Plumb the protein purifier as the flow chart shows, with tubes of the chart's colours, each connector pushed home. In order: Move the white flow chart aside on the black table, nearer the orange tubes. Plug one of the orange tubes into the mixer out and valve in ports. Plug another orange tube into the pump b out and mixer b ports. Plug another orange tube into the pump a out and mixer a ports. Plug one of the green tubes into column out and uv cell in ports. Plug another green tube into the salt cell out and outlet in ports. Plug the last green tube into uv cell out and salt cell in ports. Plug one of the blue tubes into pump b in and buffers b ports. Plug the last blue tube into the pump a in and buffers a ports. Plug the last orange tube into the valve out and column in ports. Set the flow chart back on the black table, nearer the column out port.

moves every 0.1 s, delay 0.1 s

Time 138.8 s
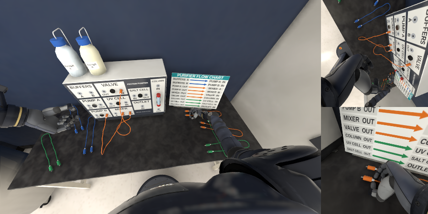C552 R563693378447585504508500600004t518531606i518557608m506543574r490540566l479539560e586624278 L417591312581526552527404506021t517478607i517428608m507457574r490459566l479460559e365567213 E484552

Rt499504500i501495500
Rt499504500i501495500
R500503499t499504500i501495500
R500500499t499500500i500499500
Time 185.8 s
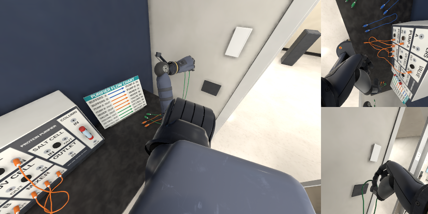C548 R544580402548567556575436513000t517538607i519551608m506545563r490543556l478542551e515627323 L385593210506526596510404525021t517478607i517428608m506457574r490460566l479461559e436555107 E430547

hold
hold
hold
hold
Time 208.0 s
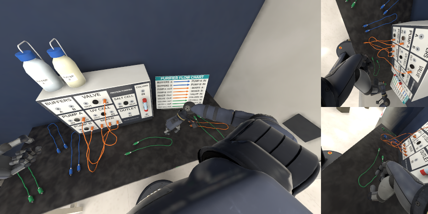C551 R536667328501600490401500485021t517522606i517572607m506544574r490540566l479539560e614596289 L407592301574526562525404510021t517478607i517428608m506457574r490460566l479461559e367554194 E477550

E609506
E575504
hold
hold
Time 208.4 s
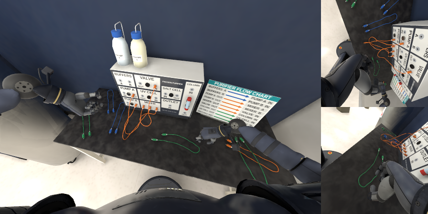C552 R570666308497600490403500524021t517522606i517572607m506544574r490540566l479539560e628595242 L441591332592526529527404500021t517478607i517428608m506457574r490460566l479461559e364553248 E499551

hold
hold
hold
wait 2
R492500504499501499500
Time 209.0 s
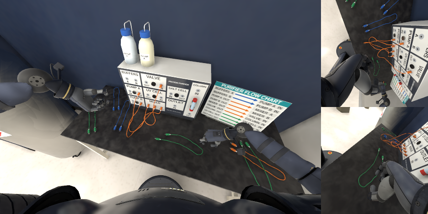C552 R572666306497600490403500526021t517522606i517572607m506544574r490540566l479539560e628595239 L443591333593526527527404499021t517478607i517428608m506457574r490460566l479461559e364553250 E500552

R483501509497504498500
R473502514492512496500
R466503519488519494500
R460505523486526492500
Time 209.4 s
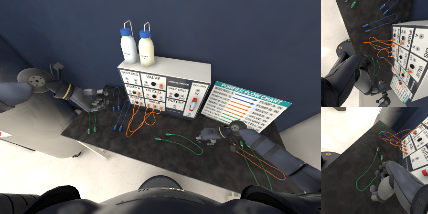C552 R563667310500598482407507537021t517522606i517572607m506544574r490540566l479539560e622603247 L443591333593526527527404499021t517478607i517428608m506457574r490460566l479461559e364553251 E500552

R457506525486533491500
R457508525489538492500
R458509523493541493500
R460510520499543497500
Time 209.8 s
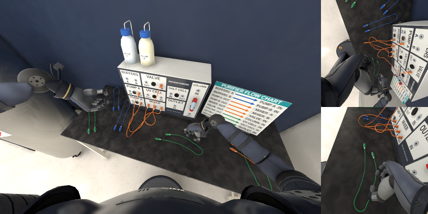C552 R546670320498593464437526573021t517522606i517572607m506544574r490540566l479539560e607616256 L443591333593526527527404499021t517478607i517428608m506457574r490460566l479461559e364553250 E500552

R462510518505543503500
R464512515511540510500
R465513513515535516500
R471514509515527519500
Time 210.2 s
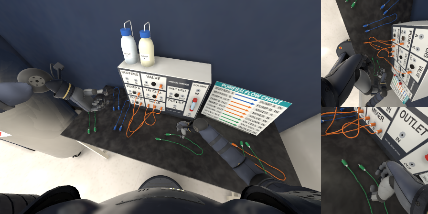C552 R528675328472594481488517598021t517522606i517572607m506544574r490540566l479539560e591628246 L443591333593526527527404499021t517478607i517428608m506457574r490460566l479461559e364553250 E500552

R478516506513519520500
R488517503509511514500
R497517500505505508500
R501511500
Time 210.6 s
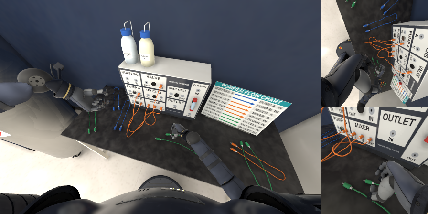C552 R519681332449586504510501599021t517522606i517572607m506544574r490540566l479539560e582632236 L443591333593526527527404499021t517478607i517428608m506457574r490460566l479461559e364553251 E500552

R501504499501501501500
hold
R500500499
R500501501t500504500i500496500
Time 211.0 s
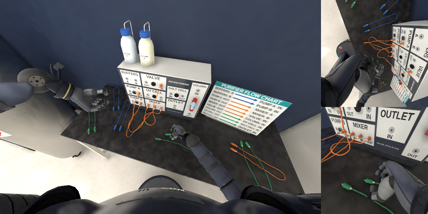C552 R519682332447585506511500599021t517522606i517572607m506544574r490540566l479539560e581632235 L443591333593526527527404499021t517478607i517428608m506457574r490460566l479461559e364553250 E500552

R501504502t500505500
R501508504i501495500
R501514505500499500500i501496500
R501518505t501502500i501496500
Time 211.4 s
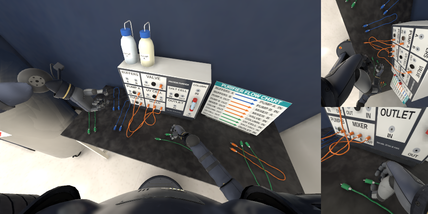C552 R519685333447585506511500599014t517526606i517567607m506544574r490540566l479539560e581632237 L443591333593526527527404499021t517478607i517428608m506457574r490460566l479461559e364553250 E500552

R501518504i500496500
R500517502t501503500i500496500
R500513500t500503500i500496500
R500509500t500504500i501496500
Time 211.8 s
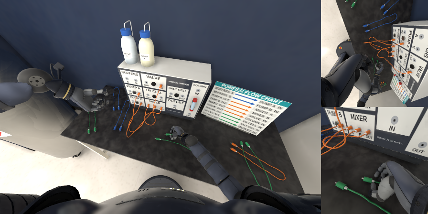C552 R519693334447585505510500599009t518529606i518562607m506544574r490540566l479539560e580632239 L443591333593526527527404499021t517478607i517428608m506457574r490460566l479461559e364553250 E500552

Ri501496500
Rt499503501i500496501
Rt499503500i500496500
Rt499504500i500495500
